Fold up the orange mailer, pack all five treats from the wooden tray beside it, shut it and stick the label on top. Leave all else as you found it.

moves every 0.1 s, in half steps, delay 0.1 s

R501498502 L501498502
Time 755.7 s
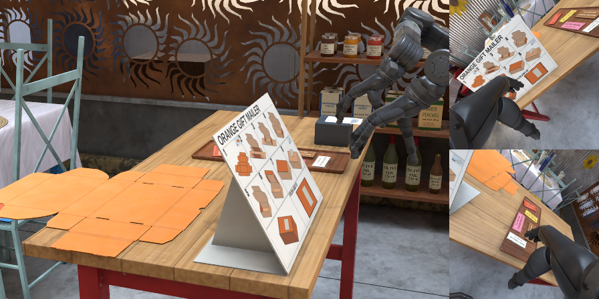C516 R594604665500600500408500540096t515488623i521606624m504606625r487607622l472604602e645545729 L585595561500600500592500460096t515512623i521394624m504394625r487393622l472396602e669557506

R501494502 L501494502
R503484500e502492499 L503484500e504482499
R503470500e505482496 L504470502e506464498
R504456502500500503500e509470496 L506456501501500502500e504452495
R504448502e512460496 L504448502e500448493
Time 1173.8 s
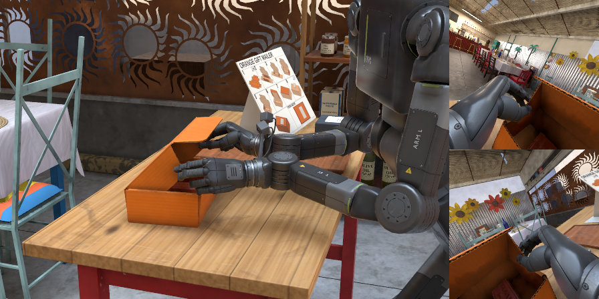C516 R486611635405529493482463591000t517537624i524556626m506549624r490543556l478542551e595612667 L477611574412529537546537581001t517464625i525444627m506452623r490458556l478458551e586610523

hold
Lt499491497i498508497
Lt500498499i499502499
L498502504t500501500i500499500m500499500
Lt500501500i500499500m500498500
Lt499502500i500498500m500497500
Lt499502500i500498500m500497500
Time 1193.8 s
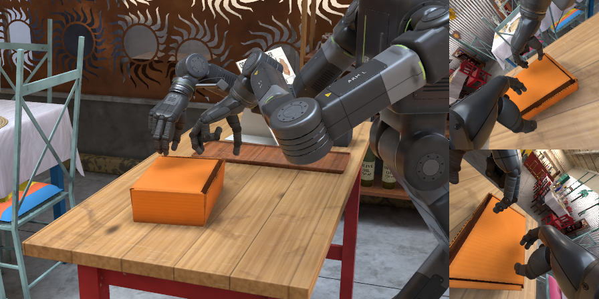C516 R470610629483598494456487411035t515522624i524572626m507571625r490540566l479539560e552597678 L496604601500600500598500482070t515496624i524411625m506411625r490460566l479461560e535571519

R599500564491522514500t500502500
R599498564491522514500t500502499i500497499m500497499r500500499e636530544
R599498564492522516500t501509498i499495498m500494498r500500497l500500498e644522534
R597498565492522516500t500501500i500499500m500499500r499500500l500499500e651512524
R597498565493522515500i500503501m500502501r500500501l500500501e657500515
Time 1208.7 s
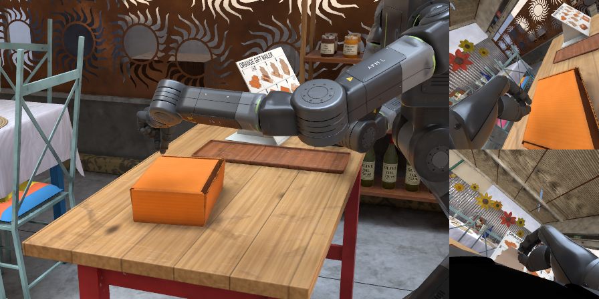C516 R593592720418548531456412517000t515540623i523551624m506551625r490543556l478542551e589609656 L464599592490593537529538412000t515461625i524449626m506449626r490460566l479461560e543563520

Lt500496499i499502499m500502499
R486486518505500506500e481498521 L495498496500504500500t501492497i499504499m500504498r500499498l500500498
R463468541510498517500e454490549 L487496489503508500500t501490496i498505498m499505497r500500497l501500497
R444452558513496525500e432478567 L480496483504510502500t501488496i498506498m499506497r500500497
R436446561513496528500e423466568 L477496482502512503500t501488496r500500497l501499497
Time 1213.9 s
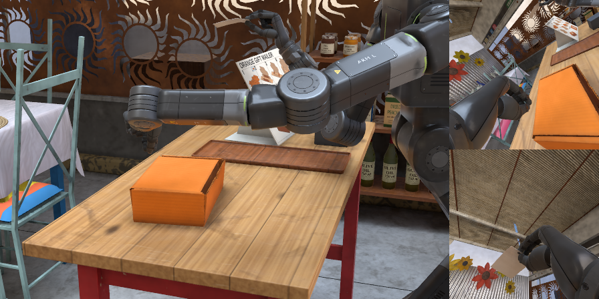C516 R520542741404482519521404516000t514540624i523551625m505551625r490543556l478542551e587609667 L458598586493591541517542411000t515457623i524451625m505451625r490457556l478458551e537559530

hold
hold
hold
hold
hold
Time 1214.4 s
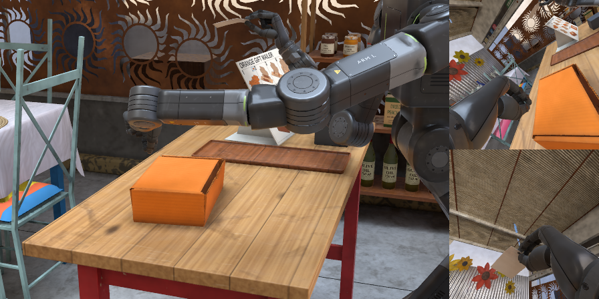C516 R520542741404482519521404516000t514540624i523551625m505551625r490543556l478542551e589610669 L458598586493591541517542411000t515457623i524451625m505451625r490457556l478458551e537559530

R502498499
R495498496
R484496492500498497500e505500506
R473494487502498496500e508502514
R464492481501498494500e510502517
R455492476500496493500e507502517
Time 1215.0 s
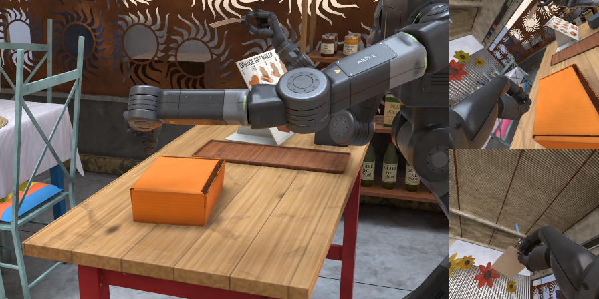C516 R515541739403484518519403516000t514540624i523551625m505551625r490543556l478542551e590610670 L458598586493591541517542411000t515457623i524451625m505451625r490457556l478458551e537559530

R446492467501496492500e507502520
R439492460501496492500e506500525
R430494452502496489500e508500529
R428496446502496489500e509498536
R428498439502496489500e511498542
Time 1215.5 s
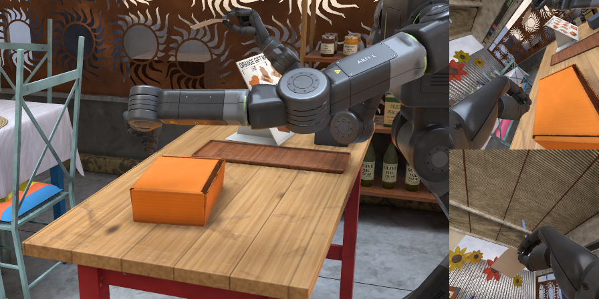C516 R498541728401492515510402515000t514540624i523551625m505551625r490543556l478542551e592610677 L458598586493591541517542411000t515457623i524451625m505451625r490457556l478458551e537559530

R432500433502496489500e510496552
R435500431502496489500e510492562
R441504429502496489500e509486573
R444506427502496489500e502478575
R444510417502498486500e490474564
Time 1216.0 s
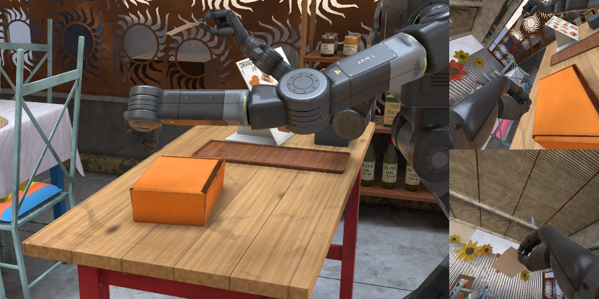C516 R482542711401502511500401515000t514540624i523551625m505551625r490543556l478542551e594607692 L458598586493591541517542411000t515457623i524451625m505451625r490457556l478458551e537559530

R439512396502498486500e469474540
R431526367503498480500i499494497e449486495
R433534343504498478500e440498442
R444544318504498475500e446508398
R460554299506498474500e459508382
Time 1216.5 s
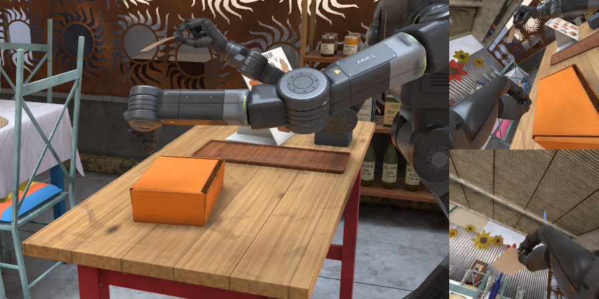C516 R465550678402518510484402512000t514540624i523551624m505551625r490543556l478542551e583605686 L458598586493591541517542411000t515457623i524451625m505451625r490457556l478458551e537559530

R482564295506500474500e474506393
R504564314505502476500e487500421
R521564341505502479500e493498446
R532558370503502483500e497498465
R538558389501500484500e498500474
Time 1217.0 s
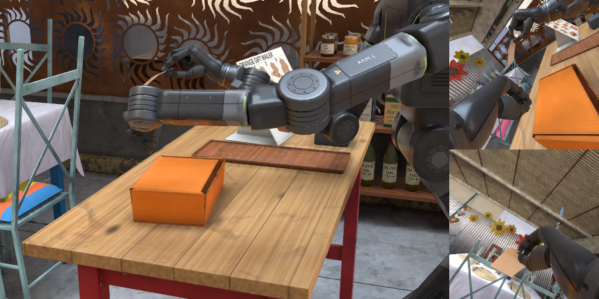C516 R466567634407536513465407509000t514540624i523551624m505551625r490543556l478542551e579606667 L458598586493591541517542411000t515457623i524451625m505451625r490457556l478458551e537559530

R539554405502500486500e498500480
R541550421502500486500e498498484
R539544435502502489500e499498488
R537534449501500492500e500498490
R532528462500500493500e501500492
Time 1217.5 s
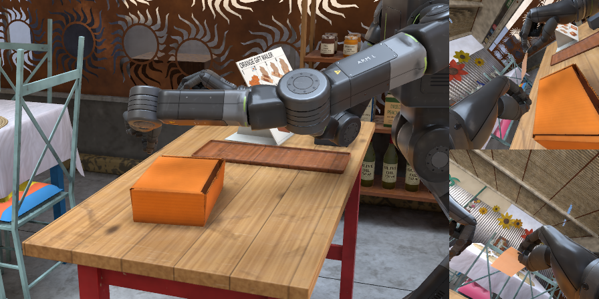C516 R475579615411544515457410508000t514540624i523551624m505551625r490543556l478542551e579606663 L458598586493591541517542411000t515457623i524451625m505451625r490457556l478458551e537559530

R526520474500500493500e501500494
R518514484e499500496
R510506493
hold
hold
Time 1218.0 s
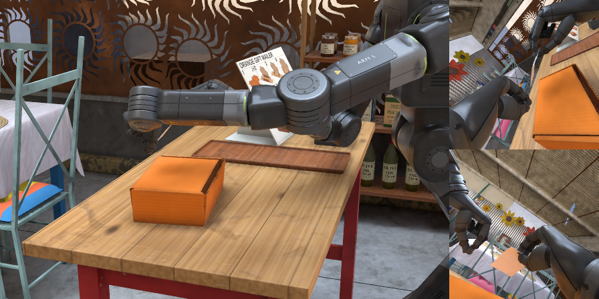C516 R479583611413547515454412508000t514540624i523551624m505551625r490543556l478542551e579606662 L458598586493591541517542411000t515457623i524451625m505451625r490457556l478458551e537559530

hold
hold
R502496503
R501496504
hold
hold
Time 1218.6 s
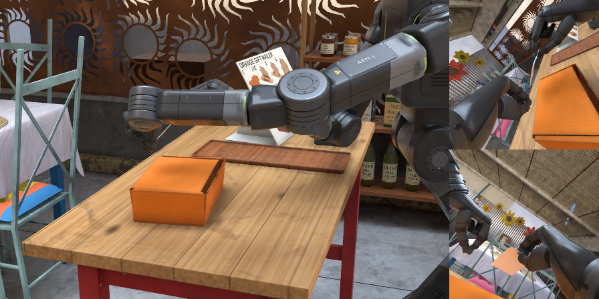C516 R479583611413547515454412508000t514540624i523551624m505551625r490543556l478542551e579606662 L458598586493591541517542411000t515457623i524451625m505451625r490457556l478458551e537559530

hold
R502522503e489496518
R502548503e490496527
R502566506e498500524
R502562506
R504558505t501511496i499495498m500495498
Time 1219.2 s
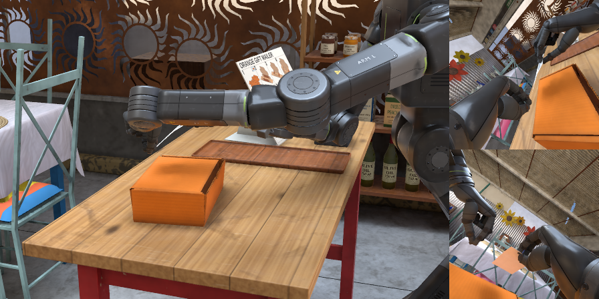C516 R479592611413547515454412508000t514540624i523551624m505551625r490543556l478542551e579606666 L458598586493591541517542411000t515457623i524451625m505451625r490457556l478458551e537559530

R502550503
R504538502 L502498503
R506528501499500498500 L503500508
R508518501 L505504521
R508514501500500497500 L509510536
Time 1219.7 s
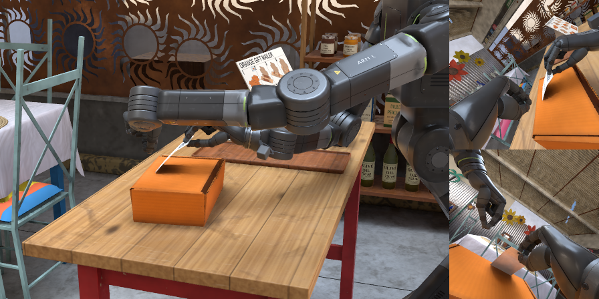C516 R479603612413547514453412508000t514540624i524551624m506551625r490543556l478542551e581607666 L458599586493591541517542411000t515457623i524451625m505451625r490457556l478458551e537560530

R510510500500500497500 L510514547
R510510500 L510516552
R510510500499500498500 L509518553
R510510500499500498500 L512520553
R510510500499500496500 L512524551
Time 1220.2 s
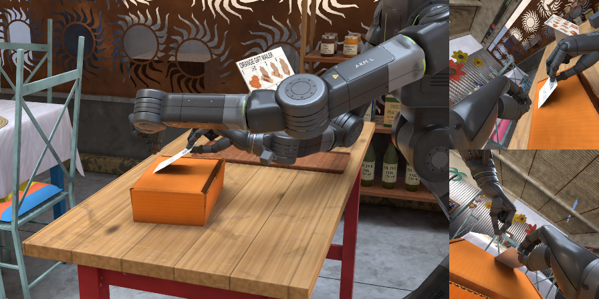C516 R481606611414549514452413508000t514540624i524551624m506551625r490543556l478542551e583607666 L460603598493591541517542411000t515457623i524451625m505451625r490457556l478458551e537563535

R510512500 L511526549
R510512500 L512526548
R508514501499500498500 L512528543
R508514501499500496500 L511528536
R508514501 L510528530
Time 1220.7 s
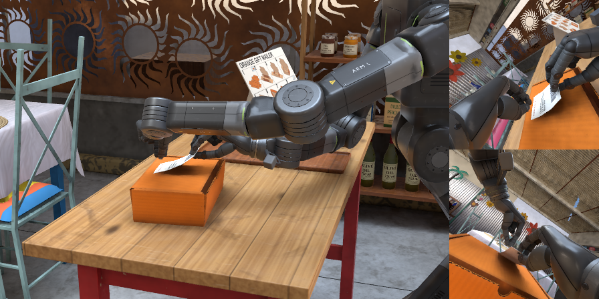C516 R483610611415551514450414508000t514540624i524551624m506551625r490543556l478542551e585608666 L462610609493591541517542411000t515457623i524451625m505451625r490457556l478458551e538568541

R507512500 L508528524
R506510501499500498500 L507528520
R506506501 L505524511
R503500500 L504520505
hold
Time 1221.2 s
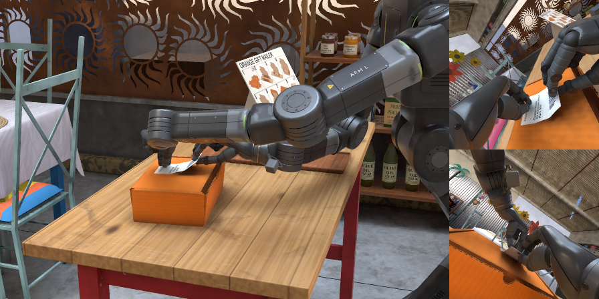C516 R484613611416553514448415509000t514540624i524551624m506551625r490543556l478542551e586608666 L463617614493591541517542411000t515457623i524451625m505451625r490457556l478458551e538570545

hold
R501498502
hold
L504506502
Rt500506498i499497499m500497498
